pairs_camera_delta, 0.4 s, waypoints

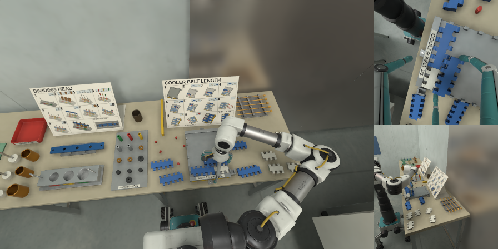R 150 226 954, -1 59 80, 11 -80 59, 142, tips 0 -76 199, 67 38 199, -67 38 199. Base. Head -6 60. Camera 995, 0 -49 -87

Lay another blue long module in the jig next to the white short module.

position x=+0 y=+3 z=+6 rotation rx=+0.1 ry=+0.0 rz=+0.0 grip=-15 thumb thumb_x=+0 thumb_y=+0 thumb_z=+0 index index_x=-15 index_y=-2 index_z=+2 middle middle_x=+15 middle_y=-3 middle_z=+2 | base forward=+0 left=+0 turn_left=+0.0
